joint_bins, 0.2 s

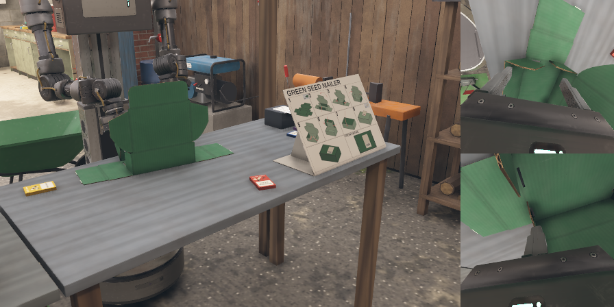R joints 12 1 -18 90 -9 -77 33, 546 -130 85, 40 9 -91, 7 99 13, 0. L joints 7 0 -19 106 -41 -96 -33, 456 105 125, 32 -1 -95, 95 -3 32, 98. Torso joints 928. Base. Camera 1937 -593 574, -79 50 -34, 54 84 -2

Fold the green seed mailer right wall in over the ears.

128 128 128 128 128 128 128 1 132 119 140 108 129 125 113 227 128 128 128 128
